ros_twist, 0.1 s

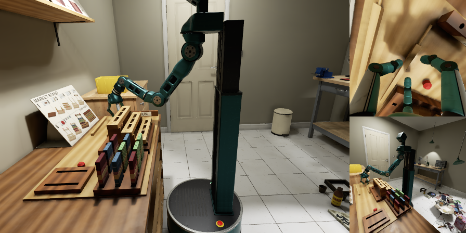R 585 -117 59, 0 0 -100, -100 -6 0, 52, tips 0 -22 153, 36 21 152, -35 20 153. Base. Camera 132 1127 472, 5 -95 -32, -100 -4 -3

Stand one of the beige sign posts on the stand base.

twist: {linear: {x: -0.005, y: 0.004, z: -0.084}, angular: {x: 0.00, y: 0.00, z: 0.00}}
gripper: {position: 0.052}
thumb: {thumb_x: 0.000, thumb_y: 0.000, thumb_z: 0.000}
index: {index_x: 0.000, index_y: 0.000, index_z: 0.000}
middle: {middle_x: 0.000, middle_y: 0.000, middle_z: 0.000}
cmd_vel: {linear: {x: 0.000, y: 0.000}, angular: {z: 0.00}}
